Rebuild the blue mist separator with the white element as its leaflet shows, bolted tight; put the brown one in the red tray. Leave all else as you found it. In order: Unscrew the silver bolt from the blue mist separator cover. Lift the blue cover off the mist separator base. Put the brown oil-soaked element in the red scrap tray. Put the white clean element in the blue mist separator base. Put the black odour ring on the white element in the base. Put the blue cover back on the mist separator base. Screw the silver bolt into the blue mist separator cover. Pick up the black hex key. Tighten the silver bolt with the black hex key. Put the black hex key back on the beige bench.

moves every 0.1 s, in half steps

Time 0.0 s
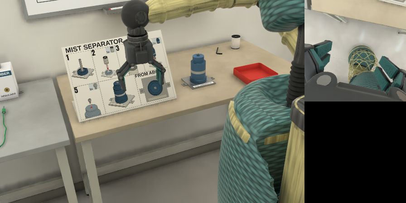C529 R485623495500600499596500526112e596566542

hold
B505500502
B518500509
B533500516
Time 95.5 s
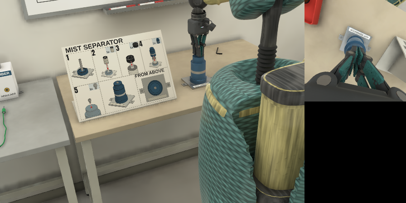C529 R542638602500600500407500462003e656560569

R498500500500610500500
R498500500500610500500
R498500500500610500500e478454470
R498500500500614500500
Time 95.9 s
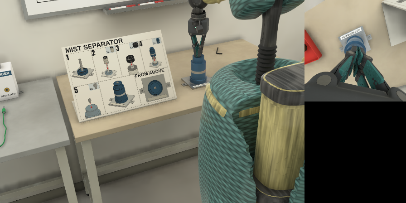C529 R542638602500600500409500542003e652551563

R498500500500614500500
R499500498500616500500
R499500498500616500500
R499500498500612500500
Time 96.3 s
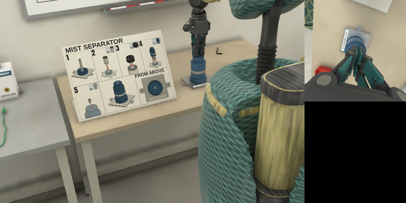C529 R542638602499600500473500596003e645539554

R499498498500572498500
R498498500500526498500
hold
hold
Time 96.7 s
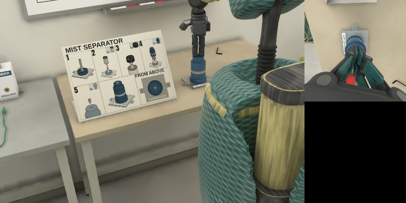C529 R542638602500600500495500600003e640534550

R499498498500450500516
R499498498500400500500
R499498498500382500500e549562553
R498502500498382500500
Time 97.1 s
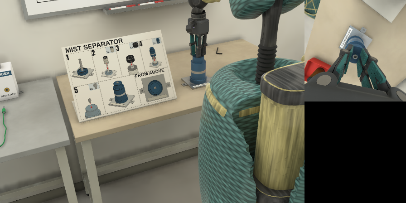C529 R542638602500600500433500574022e647542557

R500502500498384500500
R500500500500384500500
R500500500500386500500
R500500500500390500500
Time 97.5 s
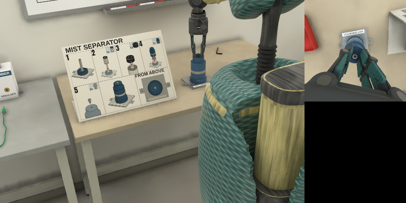C529 R542638602500600500400500498022e654554565

R500500500500390500500
R500500500500390498500
R498500500500390498500
R498502500500392500500e514546526
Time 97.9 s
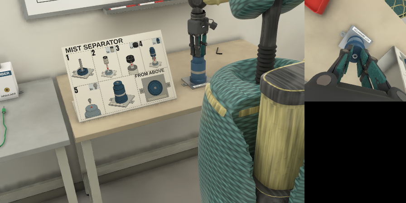C529 R541638602500600500433500426022e657563571

R500500500500392500500
R500500500500392500500
R499500498500390500500
R499500498500390498500
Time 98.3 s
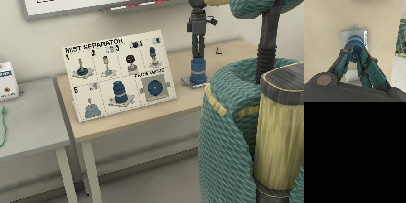C529 R542638602500600500507500400022e659571575

R500500500500390498500
R500502500499392498500e504538519
R498500500500394500500
R498500500500394500500
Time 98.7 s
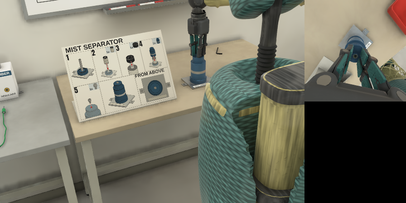C529 R541638602499600500577501436022e660579579

R500500498500394498500
R500500498500396498500
R498500500500396500500e501532513
R500500500500396500500
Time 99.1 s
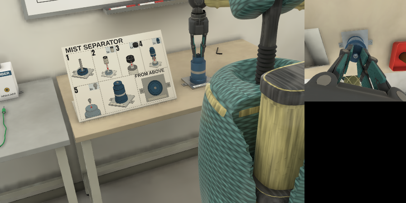C529 R542638602499600500600501509022e661585582

R500502500500396498500
R498500500500396498478
R499500498500450498500
R498500500500532500500e500498500
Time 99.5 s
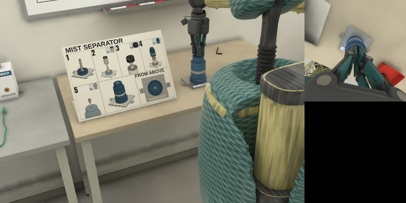C529 R542638602500600500584500554004e661589583

R499500498500588500500
R499500498500604500500
R499500498500604502500
R499502498500604502500
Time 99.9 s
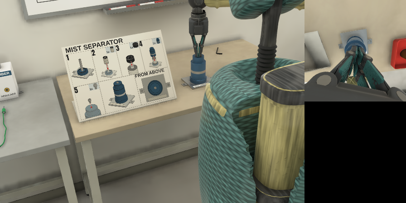C529 R542638602500600500598500482003e661584581

R499502498500606502500
R499502498500606500500
R499502498500606500500
R499502498500606502500e496476489
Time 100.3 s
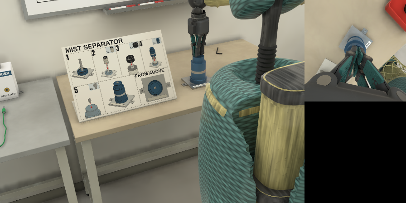C529 R542638602500600500557500418003e660578578

R499502498500608502500
R499500498500610502500
R499502498500610500500
R499502498500610500500
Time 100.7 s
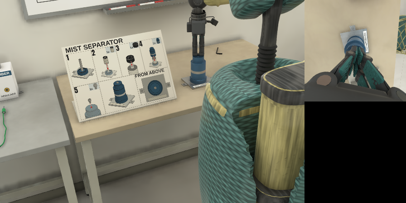C529 R542638602500600500480500402003e659571575

R499502498500612502500
R499500498500610502500
R499500498500610502500
R499500498500610500500
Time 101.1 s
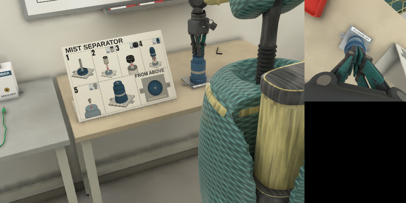C529 R542638602500600500415500448003e657563571

R499500498500610500500e487464478
R499500498500610500500
R499500498500612500500
R499500498500612500500
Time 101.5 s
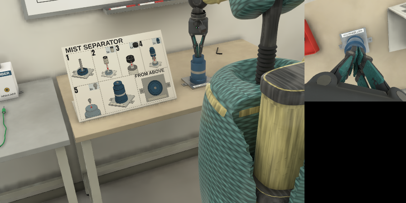C529 R542638602500600500404500527003e654554565

R499500498500614500500
R499500498500614500500
R499500498500616500500
R499500498500618500500
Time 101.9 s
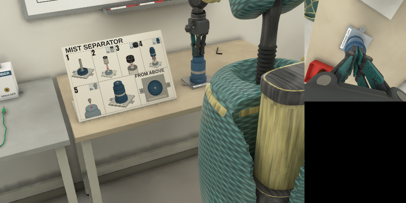C529 R542638602500600500457500590003e647543557

R499500498500606500500
R499500498500562500500
hold
hold
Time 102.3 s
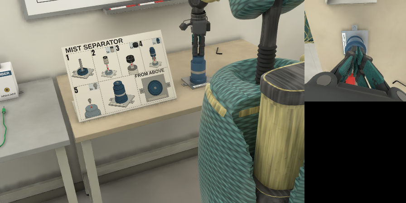C529 R542638602500600500495500600003e642536551

R499500498500450500516
R499500498500400500500
R500502500500382500500
R500500502500382500500
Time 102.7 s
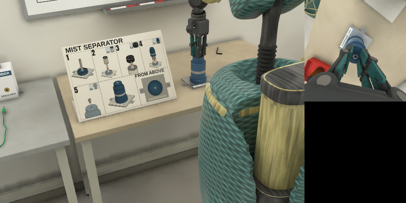C529 R542638602500600500433500574022e648544558

R498498500500384500500
R500500500500386500500
R502502500500388498500
R500502500500388498500
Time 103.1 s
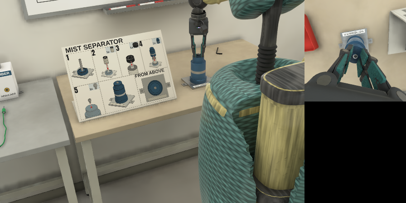C529 R542638602500600500400500498022e654554565

R498500500500390500500e519552531
R498500500500392500500
R500500500500392500500
R499500498500392498500
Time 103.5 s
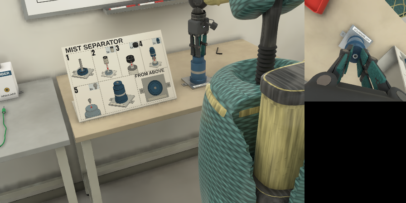C529 R542638602500600500433500426022e658564571

R499500498500390498500
R500500500500390498500
R500502500498390500500e509542523
R498500500498392500500
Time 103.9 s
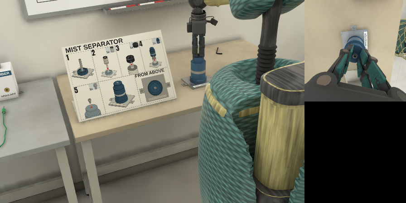C529 R542638602500600500508500400022e659572576

R498500500500392500500
R500500500500392498500
R500500498500394498500
R498500500500396498500e503534515
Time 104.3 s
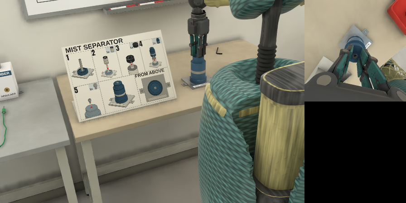C529 R542638602500600500577500436022e660579579

R498500500500396500500
R500500500500394500500
R500500500500396498500
R500502498500396498500
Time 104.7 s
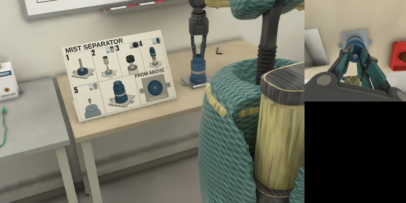C529 R542638602500600500600500508022e661585582

R498500500500394498500
R498500500500396498478e499530514
R498500500500450500500
R498502500500532500500
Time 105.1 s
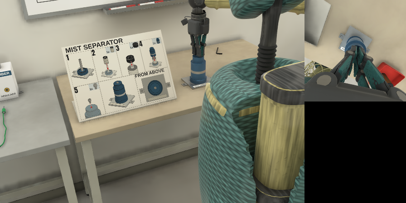C529 R542638602500600500584500554004e661590584

R499500498500586500500
R499500498500604502500
R499500498500608502500
R499500498500606500500
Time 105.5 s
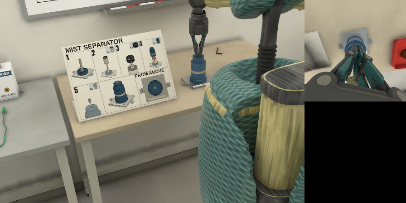C529 R542638602500600500598500482003e661585582

R499500498500606500500
R499500498500606502500e498478489
R498500500500606502500
R498500500500606502500
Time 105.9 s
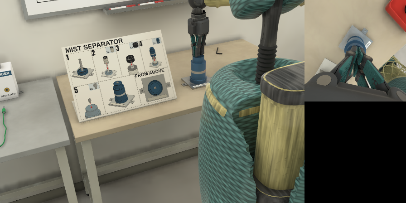C529 R542638602500600500557500418003e660579579

R499500498500606502500
R499500498500606502500
R499500498500608500500
R499500498500610500500
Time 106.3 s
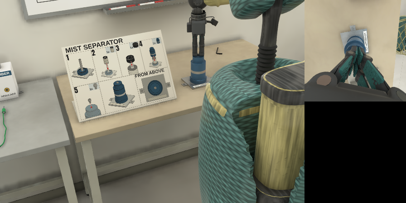C529 R542638602500600500482500402003e659572576

R498500500500610502500
R498500500500610502500
R499500498500608500500e492466482
R499500498500608500500
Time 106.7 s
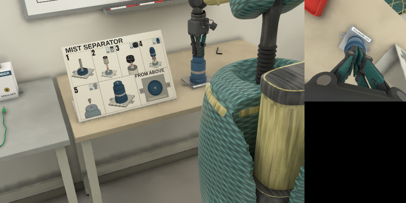C529 R542638602500600500416500446003e657564571

R499500498500610500500
R499500498500610500500
R499500498500610500500
R499500498500612500500
